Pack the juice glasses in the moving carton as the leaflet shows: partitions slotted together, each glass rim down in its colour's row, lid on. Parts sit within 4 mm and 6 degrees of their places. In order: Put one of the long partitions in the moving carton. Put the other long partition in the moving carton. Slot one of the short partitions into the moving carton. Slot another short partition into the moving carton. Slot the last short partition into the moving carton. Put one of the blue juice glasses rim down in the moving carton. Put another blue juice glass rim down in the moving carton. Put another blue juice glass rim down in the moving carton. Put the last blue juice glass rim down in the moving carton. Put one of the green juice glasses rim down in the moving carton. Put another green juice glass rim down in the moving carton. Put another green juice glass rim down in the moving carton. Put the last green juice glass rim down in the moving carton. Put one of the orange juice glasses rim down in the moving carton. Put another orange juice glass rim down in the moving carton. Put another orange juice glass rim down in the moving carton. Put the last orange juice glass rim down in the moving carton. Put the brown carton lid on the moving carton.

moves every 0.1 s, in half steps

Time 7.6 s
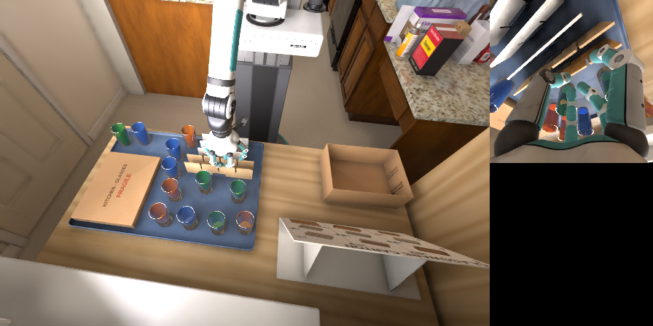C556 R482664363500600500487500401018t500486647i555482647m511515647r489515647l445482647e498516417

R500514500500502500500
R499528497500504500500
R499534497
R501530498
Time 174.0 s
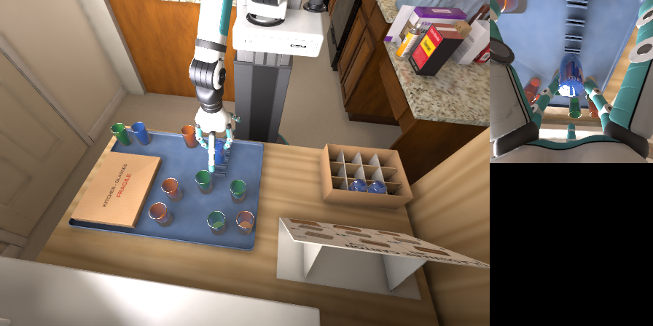C556 R475647369500600497556498417158t500382627i611464629m518525653r431595629l470491653e498504430

hold
R499498502
hold
R497498501
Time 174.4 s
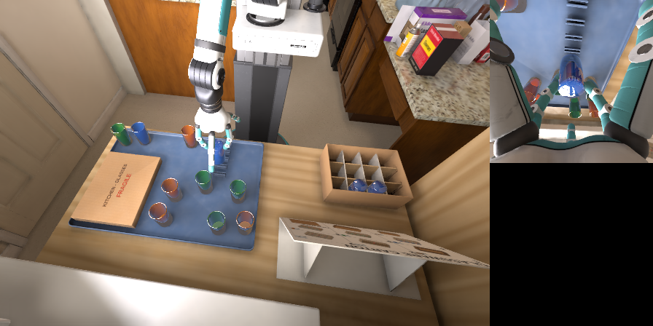C556 R475647369500600497556498417158t500382627i611464629m518525653r431595629l470491653e498504430

hold
hold
hold
R552494501
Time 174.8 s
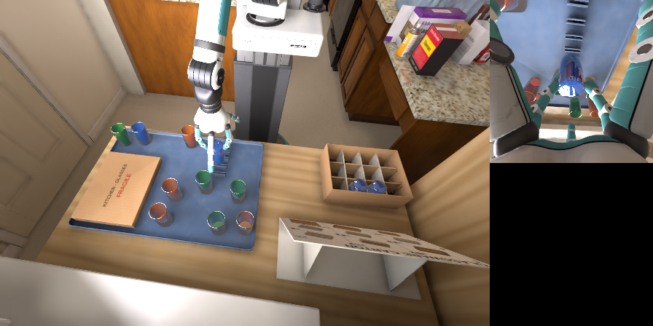C556 R475647369500600497556498417158t500382627i611464629m518525653r431595629l470491653e498504430

R607490500500498500500
R629486498
R628486497
R625486493501498498500
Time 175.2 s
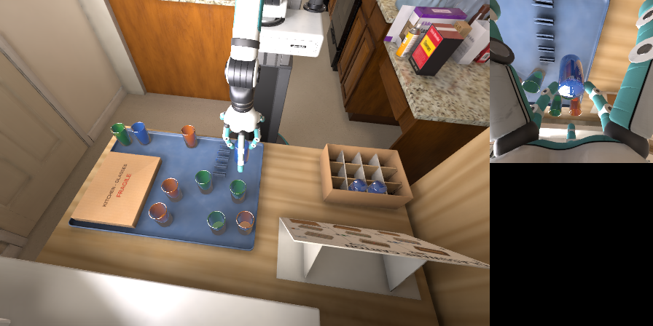C556 R497645368500600497557498418158t500382627i611464629m518525653r431595629l470491653e510501431

R625488490
R623488486501498498500
R623486482
R624486478501498498500
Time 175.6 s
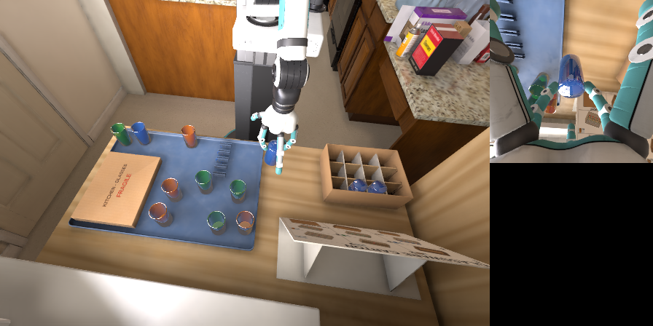C556 R527643365499600498558499418158t500382627i611464629m518525653r431595629l470491653e522501430

R621486475501496498500
R618488471
R619486470499498497500
R621486468
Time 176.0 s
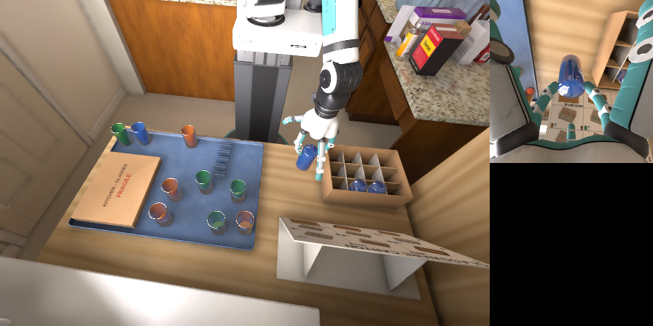C556 R554640358499600499559500419158t500382627i611464629m518525653r431595629l470491653e534505428

R619486467499498497500
R619488467
R619486467501498498500
R618486469
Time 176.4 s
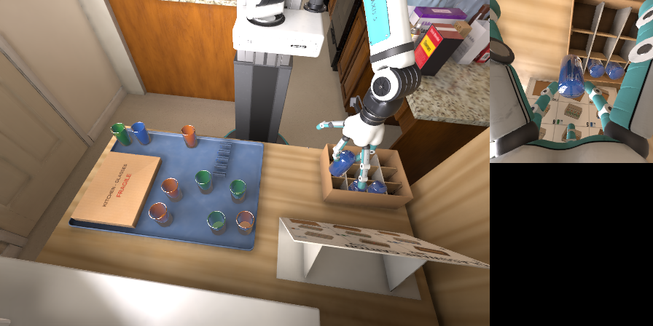C556 R580638351500600500560500420158t500382627i611464629m518525653r431595629l470491653e546512424

R618486469498498499500
R618486469498498499500
R618486469
R615488469499498497500
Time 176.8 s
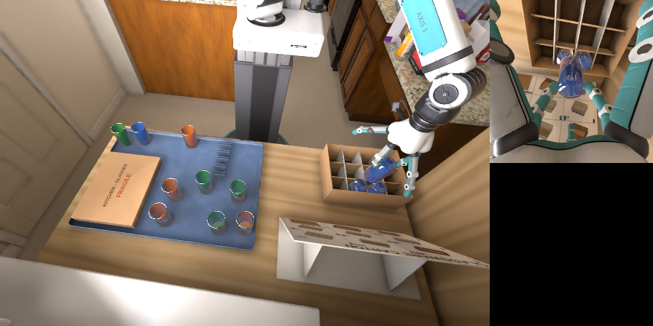C556 R603636344499600500561500421158t500382627i611464629m518525653r431595629l470491653e558524420

R609488470
R594498475498498499500
R574510480498498499500
R541524489
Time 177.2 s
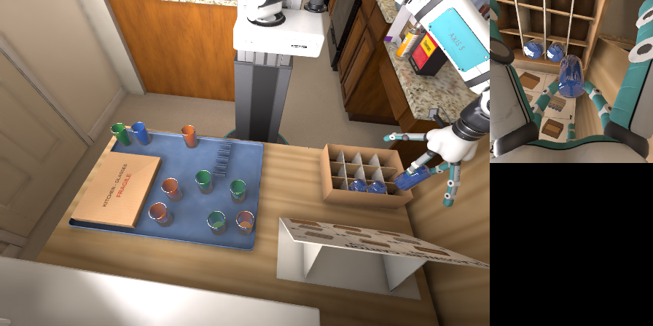C556 R627636337499600500562500421158t500382627i611464629m518525653r431595629l470491653e568543416

R514532497
R499522502
hold
hold
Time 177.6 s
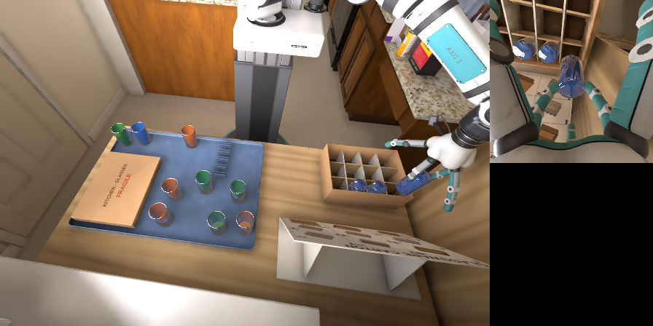C556 R629641337500600500562500422158t500382627i611464629m518525653r431595629l470491653e570548415

hold
hold
hold
hold
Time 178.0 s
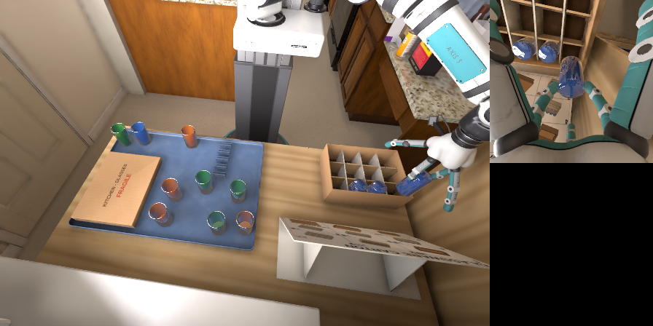C556 R629641337500600500562500422158t500382627i611464629m518525653r431595629l470491653e570547415

hold
hold
hold
R497496505
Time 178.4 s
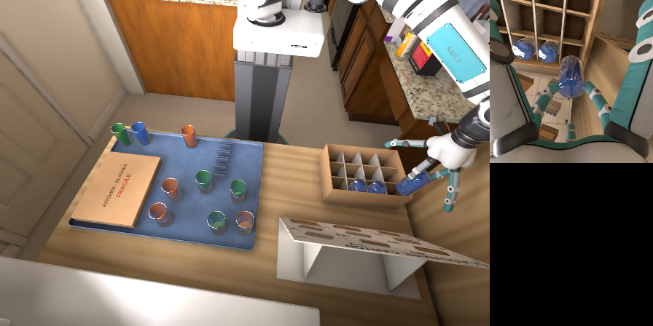C556 R629641337500600500562500422158t500382627i611464629m518525653r431595629l470491653e570547415

hold
hold
hold
R493508514509498501500
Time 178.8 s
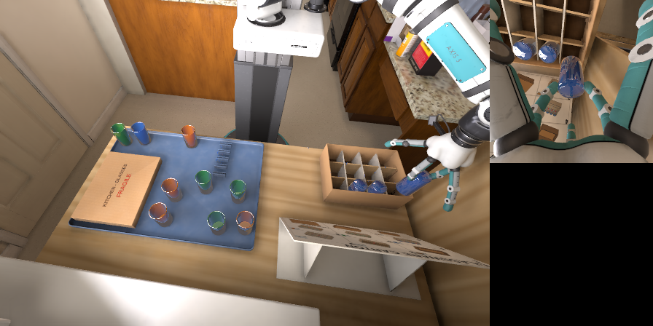C556 R629641337500600500562499422158t500382627i611464629m518525653r431595629l470491653e570547415

R489518524516498501500
R492528516
R498530506503500499500
R503524499
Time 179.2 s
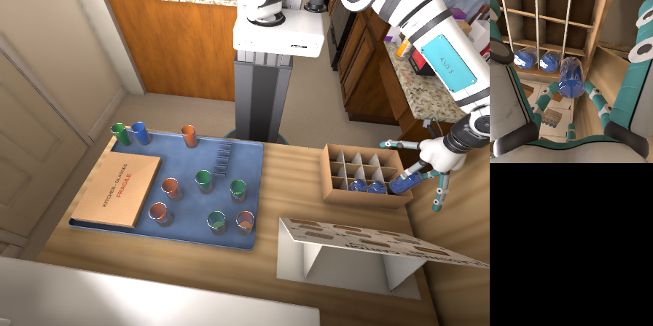C556 R628647340500600507563506422158t500382627i611464629m518525653r431595629l470491653e570552413

R504518498
R501510498
hold
hold
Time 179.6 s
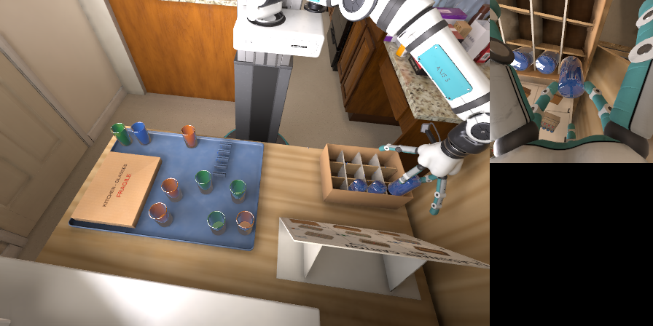C556 R629650339500600507563506422158t500382627i611464629m518525653r431595629l470491653e570556413

hold
hold
R499498502
R502502501
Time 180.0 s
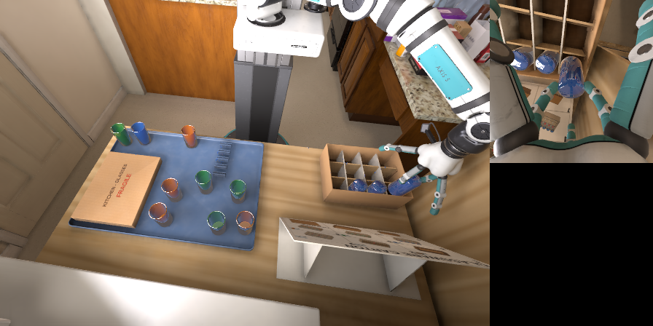C556 R629650339500600507563506422158t500382627i611464629m518525653r431595629l470491653e570556412

R501508503
R498512503
R498508503
hold
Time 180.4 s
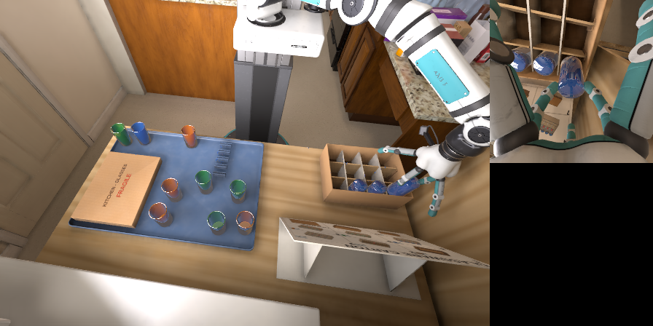C556 R630653339500600507563506422158t500382627i611464629m518525653r431595629l470491653e571558412

R498496503
hold
hold
R498514503
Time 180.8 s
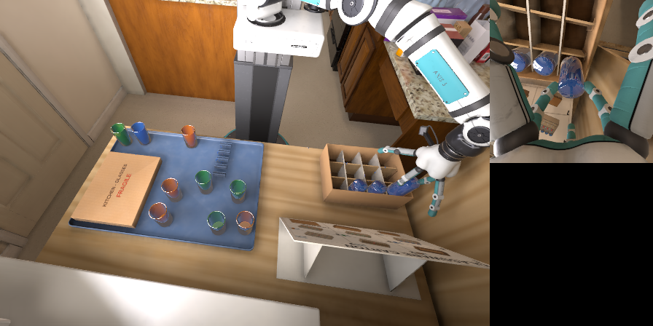C556 R630653339500600507563506422158t500382627i611464629m518525653r431595629l470491653e571558412

R497532505
R497542505
R498542503
R498540503
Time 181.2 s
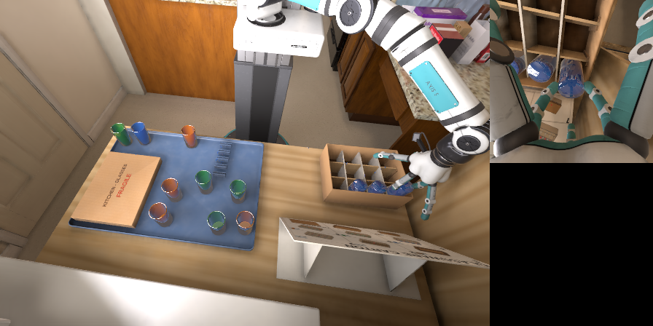C556 R629661339500600507563506422158t500382627i611464629m518525653r431595629l470491653e571564412

R498534503
R496536507m498501500l506503498
R493538510m498501501
R490538510m498502501l507504498
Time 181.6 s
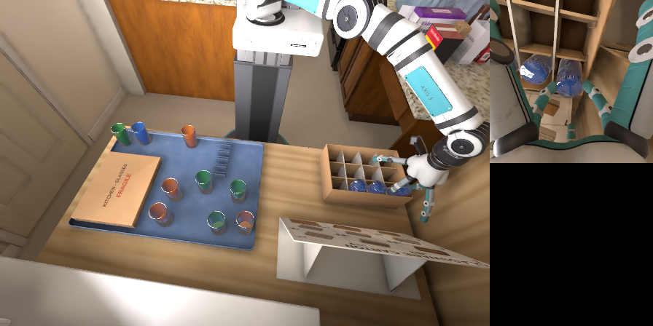C556 R631663338502600505563503422158t500382627i611464629m518519650r431595629l467490653e571567411

R490536510504500505500
R493532510
Rm500504501
hold
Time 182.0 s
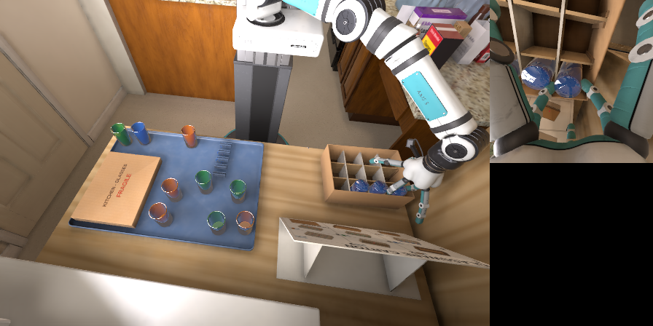C556 R630667338502600506563504422156t500382627i611464629m517515650r431595629l466489654e571569411

hold
Rl505503499
hold
Rm500503501
Rm500504501
hold
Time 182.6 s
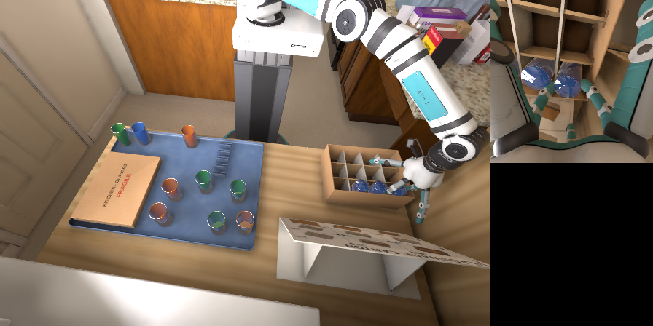C556 R630667338502600506562504422155t500382627i611464629m516514649r431595629l465489654e571569411

Rl504502499
Rm501501500l499500500
hold
Rm501501500
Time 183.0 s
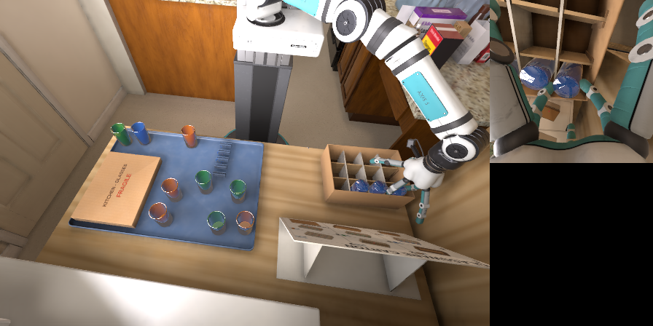C556 R630667338502600506562504422154t500382627i611464629m515513648r431595629l463488654e571569411

Rm500501500
Rl501500500
Rm500502500
Rm500502500
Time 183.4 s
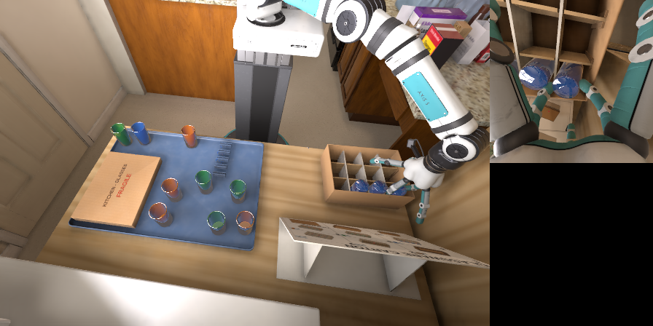C556 R630667338502600506562504422154t500382627i611464629m515512647r431595629l462488654e571569411

hold
hold
Rm501503501l501500500
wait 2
R494504508m505509504
R494502508
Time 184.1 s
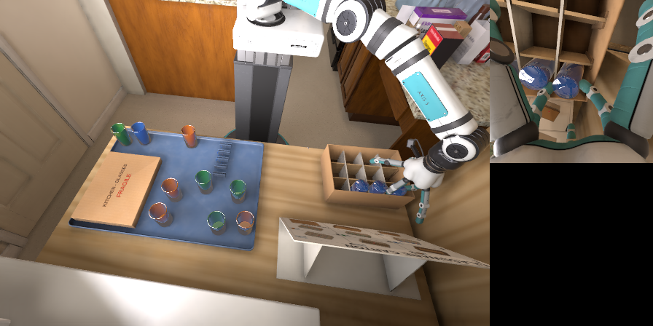C556 R630667338501600506563504422154t500382627i611464629m515513647r431595629l462488655e571569411

Rm505509504
Rm505509503
Rm505508503
Rm505507502
Rm499507500l496499499
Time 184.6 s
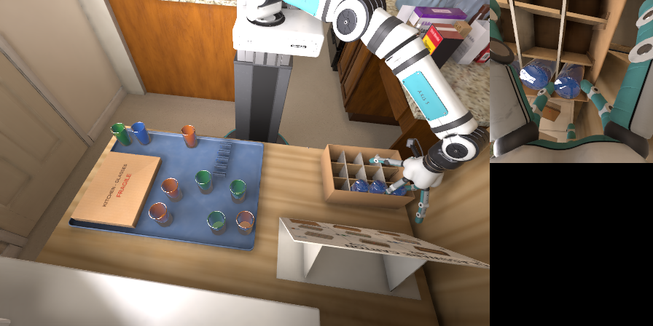C556 R629667339501600507563505422156t500382627i611464629m516515648r431595629l462488655e571568411

Rm500504500l510503498
Rl511503498
hold
Rl508503499
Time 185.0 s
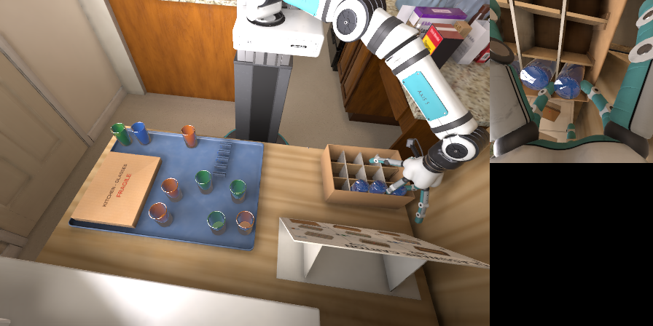C556 R629667339501600507563505422156t500382627i611464629m516515647r431595629l464488654e571569411

hold
Rm500502501l507503499
Rm501502501
hold
Rl506503498
hold
Rm501501501
Rl506504499
R500502507m502502501
R500498507
R501492506
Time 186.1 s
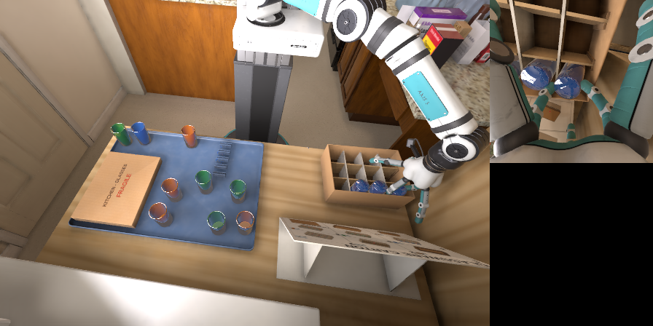C556 R629667339501600507562505422156t500382627i611464629m517515647r431595629l464489654e571568411

R504486505m501500500l506503498
R504480505l506501499
R502474504m498499499l505501499
R498474503m497498499l503501499
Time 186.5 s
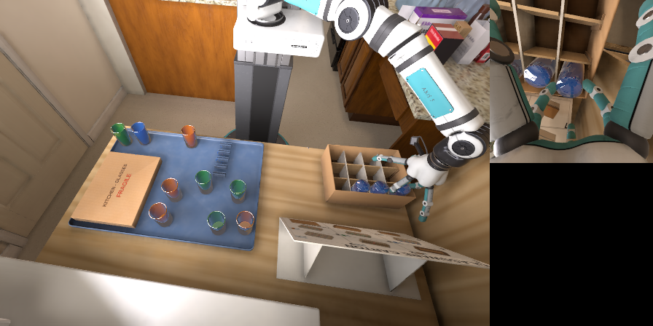C556 R631664339500600507563505422158t500382627i611464629m520517648r431595629l467490654e572567412

R498482503
hold
Rm498498499
Rm499498499
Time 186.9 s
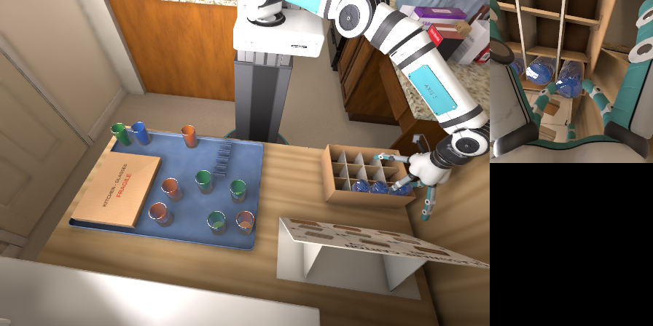C556 R631662339500600507563505422158t500382627i611464629m520517648r431595629l466490654e572566412

hold
hold
Rm502503500l499500500
Rm502505500l499500500
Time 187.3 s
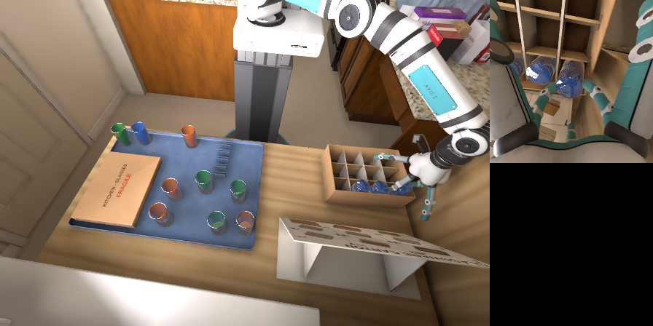C556 R631662339500600507563505422158t500382627i611464629m521516648r431595629l466490654e572566412

hold
Rm499503500l501500500
Rm497502499l501500500
Rm496501499
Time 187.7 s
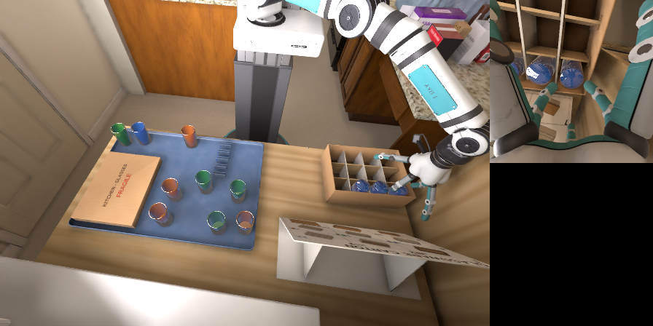C556 R631662339500600507563505422158t500382627i611464629m521521648r431595629l466490654e572566412

Rm497501499
hold
Rm499501500
Rm499501500
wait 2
R482478505
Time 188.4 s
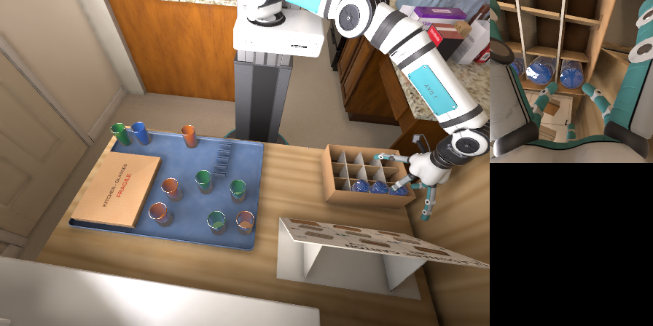C556 R631662339500600507563505422158t500382627i611464629m517523647r431595629l466490654e572566412

R467462506
R443468512
R426488520497498501500
R411496524
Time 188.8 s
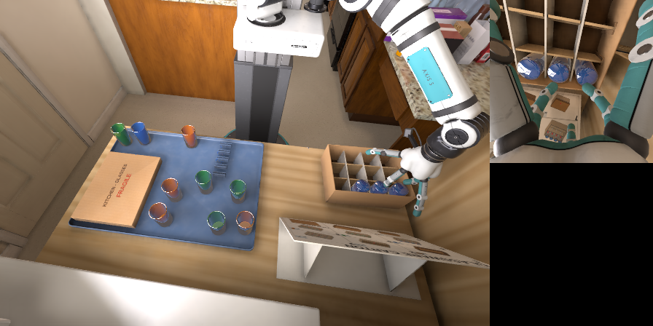C556 R620657341500600506563504422158t500382627i611464629m517523647r431595629l466490654e567548412

R394500528497498501500
R383502530496498499500
R379502532496500499500
R382502531497500501500
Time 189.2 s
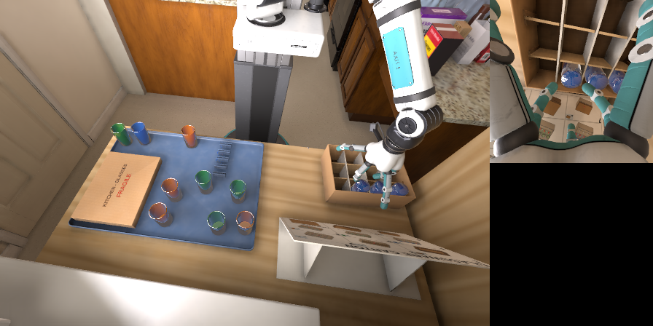C556 R596658346501600502564501423158t500382627i611464629m517523647r431595629l466490654e556530414

R387504528496498502500
R404508524
R426516520499500502500
R452530514
